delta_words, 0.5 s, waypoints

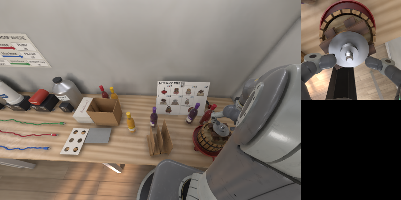R 414 564 284, 4 100 -2, 87 -4 -49, 49, tips 0 -37 158, 30 116 165, 0 35 160, -30 122 159. Base. Camera 840, 0 76 65, 100 0 0

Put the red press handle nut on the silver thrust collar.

R right 0 open 101t500449519i500508494m500550518r500504496 B500500500
